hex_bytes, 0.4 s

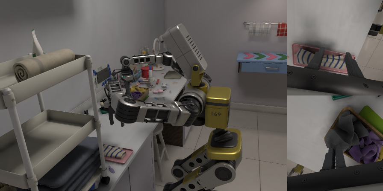R -141 595 1573, -1 100 0, -43 0 90, 4. L -172 610 1148, -1 100 0, 93 1 -37, 52. Base. Camera 1492, -2 37 93, 100 6 0

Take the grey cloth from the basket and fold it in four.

8168806447FE7FE615FA6800800800800800800880800800800
